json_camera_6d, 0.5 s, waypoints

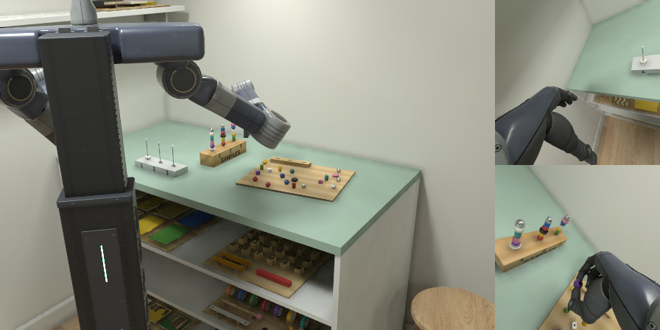R 4 -106 1813, 3 92 39, 23 -39 89, 5, tips 18 32 106, 18 60 108, 6 44 65, -10 42 57, -22 41 52. L -630 -125 1661, 2 93 36, 17 35 -92, 96, tips 15 12 123, 21 -106 124, 4 -106 125, -13 -107 122, -28 -104 102. Base. Camera 683, -2 -93 -36
{"right": {"position": [0.004, -0.106, 1.813], "rotation": [-0.973, -0.059, 0.221, 0.227, -0.388, 0.893], "gripper": 0.005, "thumb": [0.018, 0.032, 0.106], "index": [0.018, 0.060, 0.108], "middle": [0.006, 0.044, 0.065], "ring": [-0.010, 0.042, 0.057], "little": [-0.022, 0.041, 0.052]}, "left": {"position": [-0.630, -0.125, 1.661], "rotation": [0.986, -0.079, 0.149, 0.167, 0.348, -0.922], "gripper": 0.096, "thumb": [0.015, 0.012, 0.123], "index": [0.021, -0.106, 0.124], "middle": [0.004, -0.106, 0.125], "ring": [-0.013, -0.107, 0.122], "little": [-0.028, -0.104, 0.102]}, "base": [0.000, 0.000, 0.000]}

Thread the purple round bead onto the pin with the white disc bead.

{"right": {"position": [-0.111, -0.136, 1.822], "rotation": [-0.993, -0.017, 0.118, 0.115, -0.388, 0.914], "gripper": 0.002, "thumb": [0.018, 0.034, 0.105], "index": [0.019, 0.057, 0.106], "middle": [0.006, 0.045, 0.065], "ring": [-0.011, 0.042, 0.057], "little": [-0.021, 0.040, 0.053]}, "left": {"position": [-0.630, -0.125, 1.661], "rotation": [0.986, -0.080, 0.148, 0.167, 0.349, -0.922], "gripper": 0.096, "thumb": [0.015, 0.012, 0.123], "index": [0.021, -0.106, 0.124], "middle": [0.004, -0.106, 0.125], "ring": [-0.013, -0.107, 0.122], "little": [-0.028, -0.104, 0.102]}, "base": [0.000, 0.000, 0.000]}
